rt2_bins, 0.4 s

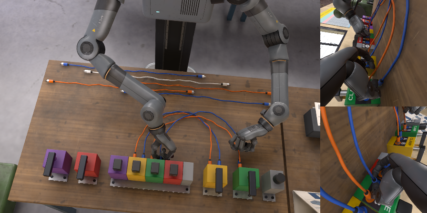R 669 -10 40, 68 -27 -68, 15 96 -24, 0, tips 12 36 107, 25 56 109, 6 45 63, -14 42 56. L 599 321 37, 69 -6 -72, -15 96 -22, 15, tips 17 -24 107, 26 -68 109, 6 -44 75, -13 -41 67. Base. Camera 992 -3 1234, -43 -2 -90, -10 99 2

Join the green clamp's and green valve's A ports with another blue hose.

0 128 128 128 128 128 128 255 128 128 128 128 128 128 128 128 128 128 128 128 130 129 112 128 128 128 234 129 125 126 128 132 126 128 128 126 128 127 126 128 128 128
